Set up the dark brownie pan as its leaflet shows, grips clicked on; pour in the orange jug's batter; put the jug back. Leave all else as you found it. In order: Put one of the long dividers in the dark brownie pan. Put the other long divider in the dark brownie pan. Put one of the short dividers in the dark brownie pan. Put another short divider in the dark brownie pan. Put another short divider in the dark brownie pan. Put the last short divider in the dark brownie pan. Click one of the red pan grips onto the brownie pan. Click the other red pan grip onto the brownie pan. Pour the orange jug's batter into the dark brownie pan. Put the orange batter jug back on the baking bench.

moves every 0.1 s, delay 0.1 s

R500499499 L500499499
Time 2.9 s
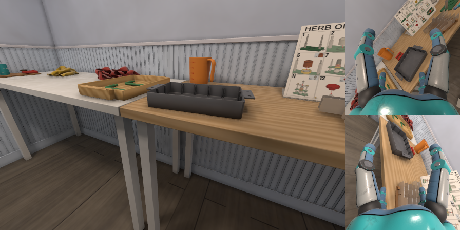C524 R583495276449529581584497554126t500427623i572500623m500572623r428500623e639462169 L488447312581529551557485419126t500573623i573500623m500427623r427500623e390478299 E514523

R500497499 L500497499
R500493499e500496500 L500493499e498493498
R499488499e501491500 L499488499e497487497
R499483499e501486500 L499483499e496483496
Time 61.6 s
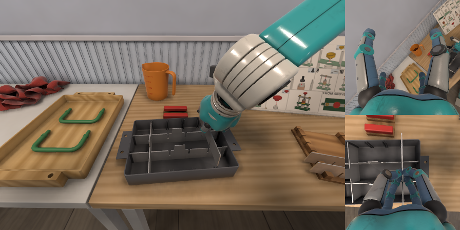C539 R524560318500585553576535445000t500495622i507500622m500507623r494500623e584482314 L439440292539529588592485464126t500573623i573500623m500427623r427500623e366468221 E480538

R500503502t499528476i464499464m499463461r538499457
R500504501t499528476i464498464m499463461r538499457
R500506500501500501500t499528476i464498464m498463461r538499457
R501509498503500501500t499528476i464498464m498463461r538499457
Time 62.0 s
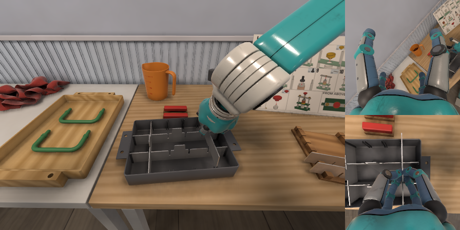C539 R524563318500585553576535445000t500495622i507500622m500507623r494500623e583484314 L439440292539529588592485464126t500573623i573500623m500427623r427500623e366468221 E480538

R501511496504500500500t499528476i464498464m498463461r538499457
R500513497503500500500t499528476i464498464m498463461r538499457
R500515498t499528476i464498464m498463461r538499457
R500513499t499528476i464498465m498463461r538499457
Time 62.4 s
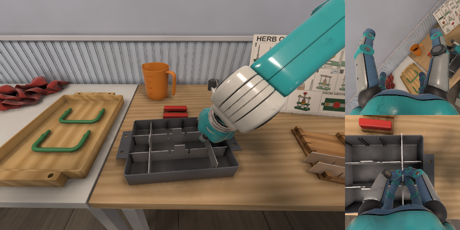C539 R524569318500582557576537446000t500495622i507500622m500507623r494500623e582489313 L439440292539529588592485464126t500573623i573500623m500427623r427500623e366468221 E480538

R500509499t499528476i464498465m498463461r538499457
R500505499t499528476i464498465m498463461r538499457
R500503499t499528476i465498465m498463461r538499457
Rt499528476i465498465m498463461r538499457
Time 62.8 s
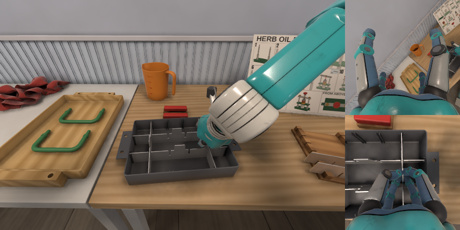C539 R524572318500582557576537446000t500495622i507500622m500507623r494500623e581491313 L439440292539529588592485464126t500573623i573500623m500427623r427500623e366468221 E480538

Rt499528476i465498465m498463461r538499457
Rt499528476i465498465m498463461r538499457
Rt499528476i465498465m498463461r538499457
Rt499522484i471498476m498469473r533499470
Rt500508495i489499493m499488493r513499492
Rt500499500i501500500m500501500r499500500
Rt500498500i502500500m500502500r498500500
R501500500t500498500i503500500m500503500r497500500
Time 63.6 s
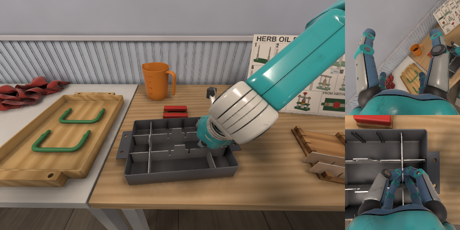C539 R524572318500582557576537446004t500492623i509500623m500509623r492500623e581491313 L439440292539529588592485464126t500573623i573500623m500427623r427500623e365468221 E480538

Rt500497499i503500499m500503499r496500499
Rt500490500i510500500m500510500r489500500
Rt500488500i511500500m500511500r490500500
Rt500492500i507500501m500507500r493500500
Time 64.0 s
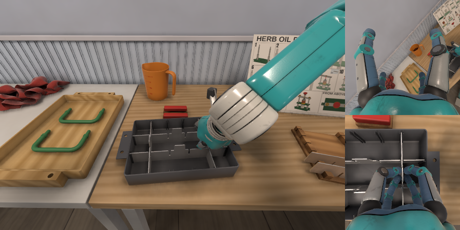C539 R524573318500582557576537446016t500485623i515500622m500514623r485500623e581491312 L439440292539529588592485464126t500573623i573500623m500427623r427500623e366468221 E480538

Rt500498500i502500501m500502500
hold
hold
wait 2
R500496499
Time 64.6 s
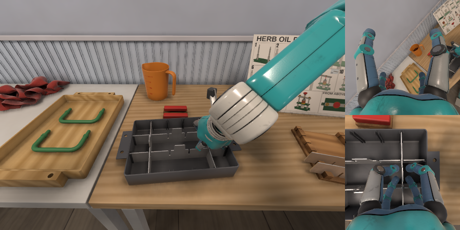C539 R524573318500582557576537446024t500481623i519500623m500519623r481500623e581491312 L439440292539529588592485464126t500573623i573500623m500427623r427500623e366468221 E480538

R500486499
R501475500500501500500
R510468498498505503500
R519468496496509505500
